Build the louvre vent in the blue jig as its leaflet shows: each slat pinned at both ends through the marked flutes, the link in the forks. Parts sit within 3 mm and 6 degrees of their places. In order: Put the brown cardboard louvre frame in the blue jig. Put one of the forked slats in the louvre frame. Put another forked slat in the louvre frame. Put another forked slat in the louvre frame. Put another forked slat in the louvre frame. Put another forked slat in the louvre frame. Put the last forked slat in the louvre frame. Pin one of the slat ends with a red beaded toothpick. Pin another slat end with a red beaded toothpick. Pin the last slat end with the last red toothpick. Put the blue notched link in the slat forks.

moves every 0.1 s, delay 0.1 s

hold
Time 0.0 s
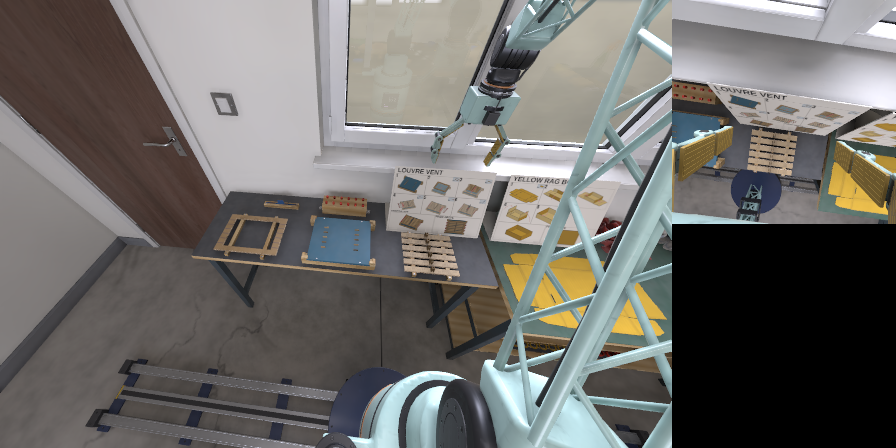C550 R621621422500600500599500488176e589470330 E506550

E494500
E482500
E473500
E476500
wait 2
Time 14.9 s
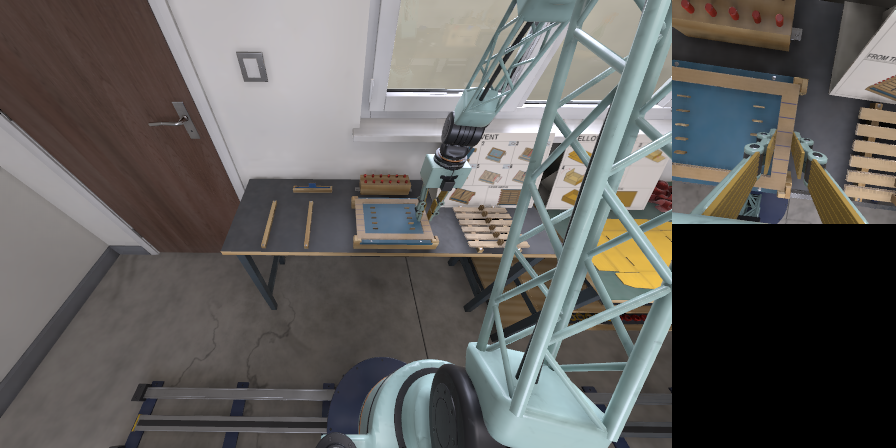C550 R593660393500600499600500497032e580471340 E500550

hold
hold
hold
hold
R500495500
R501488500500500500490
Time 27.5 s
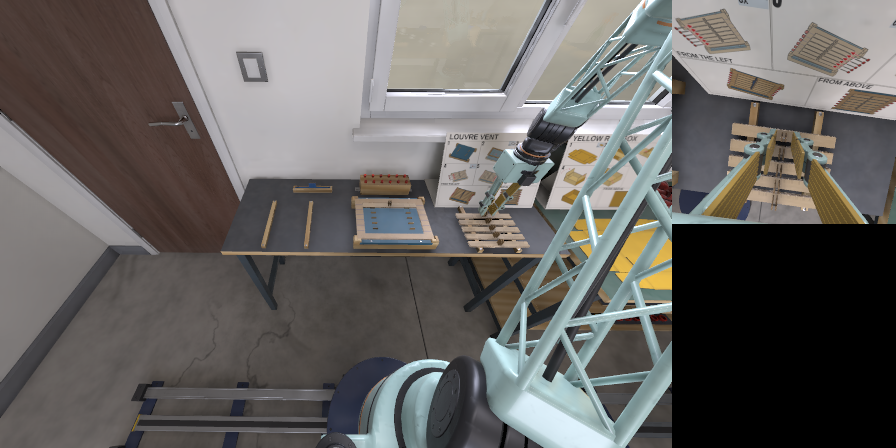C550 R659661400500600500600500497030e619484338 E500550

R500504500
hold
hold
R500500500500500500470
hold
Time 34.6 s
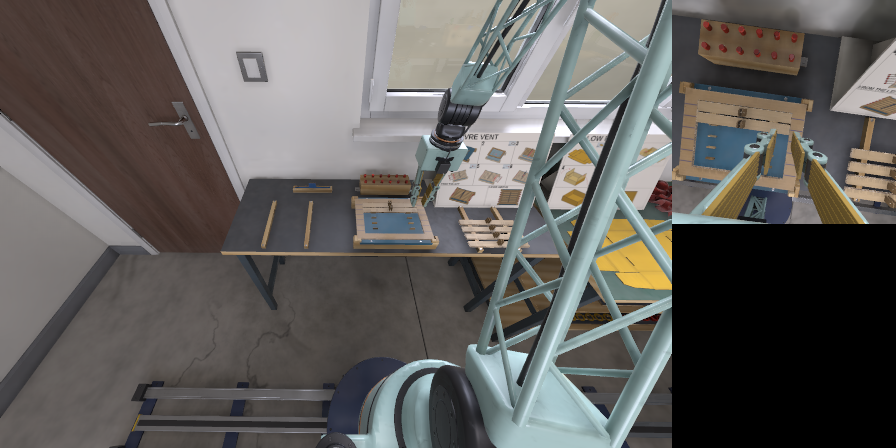C550 R590648401498600502600502497030e575466334 E500550

R566503491499500498500
R566503492
R567503492
R566503491
R565504492
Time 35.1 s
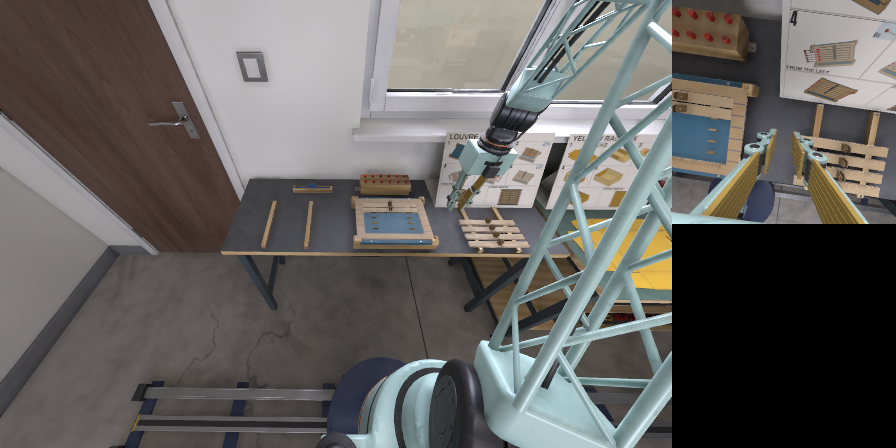C550 R624649396497600501600503497030e595469332 E500550

R562504493499500497500
R555504494
R547505494
R536509495
R527511497
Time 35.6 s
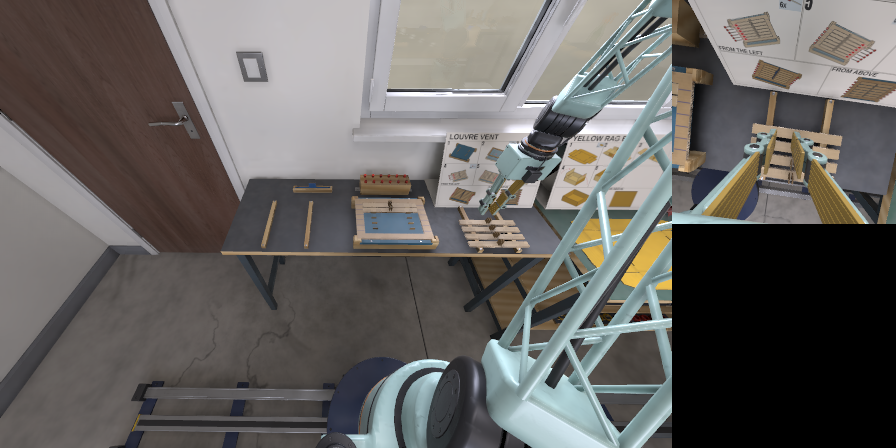C550 R653651392498600501600502497030e613474330 E500550

R515512498
R506510500
R501506500
R500502500
hold
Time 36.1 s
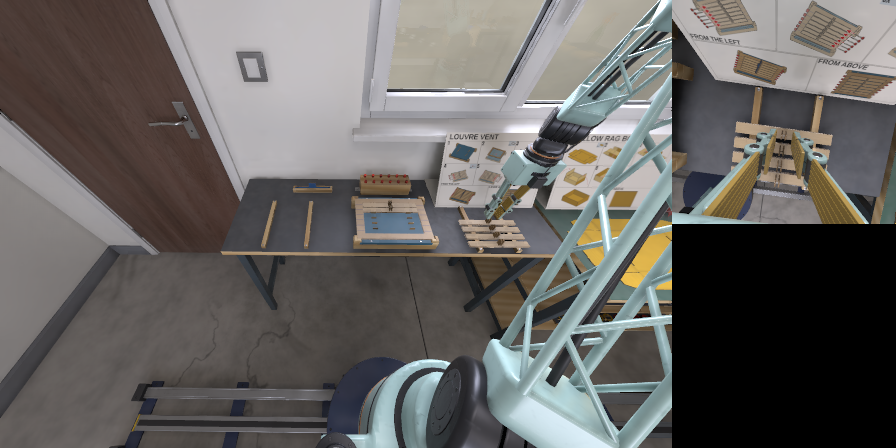C550 R658656391499600500600501497030e618478331 E500550

hold
hold
R500505500
R500510500
R500516500
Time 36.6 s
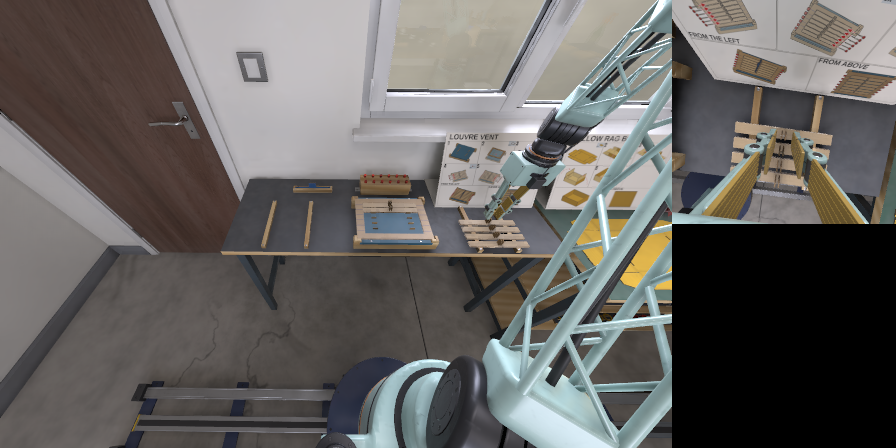C550 R658657391500600500600500497030e618478332 E500550

R500518500
R500516500
R500510500
hold
hold
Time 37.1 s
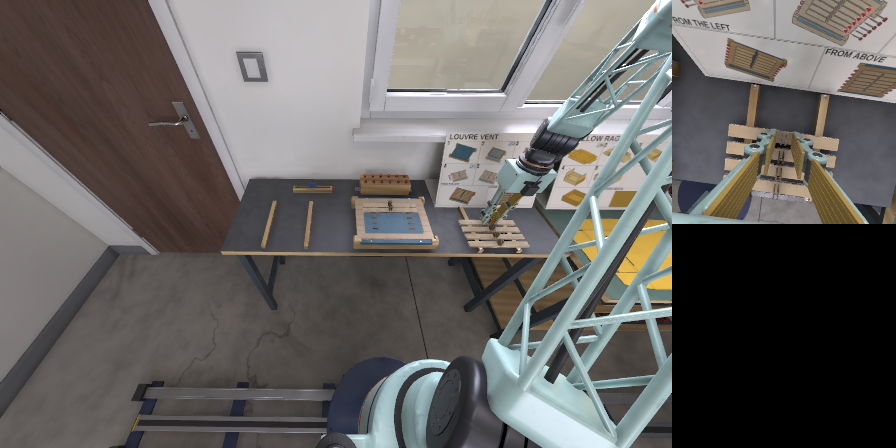C550 R658664391500600500600500497030e620482336 E500550

R500500500
R500500500500500500470
hold
R500500500
hold
hold
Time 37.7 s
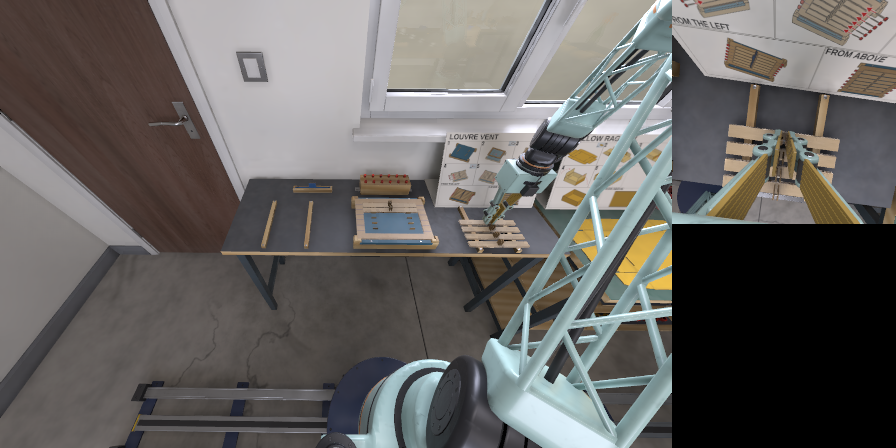C550 R658664391500600500600500497010e620482336 E500550

hold
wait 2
R500495500
R500487500
R499475500
R496467500
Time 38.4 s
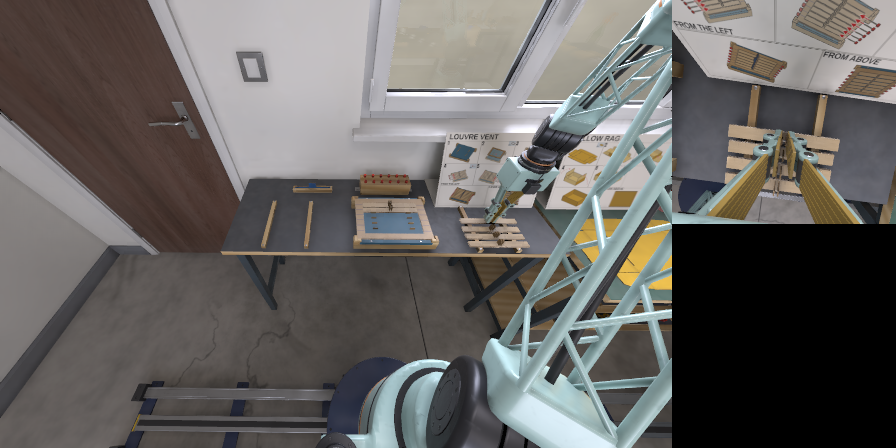C550 R658660391500600500600500497010e620481334 E500550

R485467500
R471474502
R453485503
R441494503
R435499503
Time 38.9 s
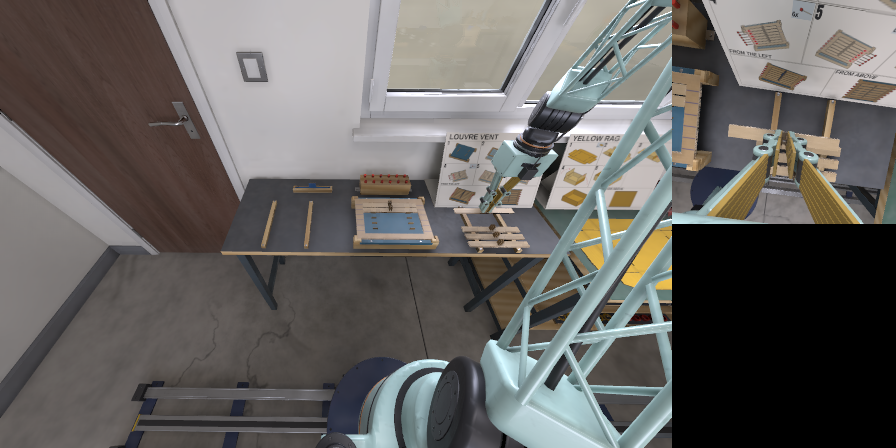C550 R644647392501600501600499497010e608471328 E500550

R433500503
R433500503
R433501503
R434500503
R434500502
